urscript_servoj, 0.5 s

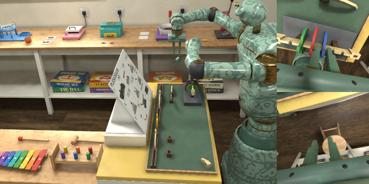R joints 125 57 -104 100 -114 111 -85, 525 -315 180, 0 0 -100, 100 1 0, 24. L joints 103 4 -88 98 127 -113 -49, 432 -53 114, 0 0 -100, 2 -100 0, 15. Torso joints 215. Base. Camera 516 1536 927, 13 -86 -49, -99 -12 -5
servoj([2.1799, 0.9869, -1.8212, 1.7409, -1.9971, 1.9451, -1.4846]) # right
rq_move(198) # right
servoj([1.8043, 0.0743, -1.5303, 1.7030, 2.2129, -1.9712, -0.8491]) # left
rq_move(220) # left
set_torso([0.215])
set_base([0.000, 0.000, 0.0000])

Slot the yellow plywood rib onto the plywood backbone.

servoj([2.1808, 0.9872, -1.8211, 1.7419, -1.9972, 1.9457, -1.4842]) # right
servoj([1.8672, 0.0791, -1.5134, 1.6994, 2.2887, -1.9901, -0.8356]) # left
rq_move(200) # left
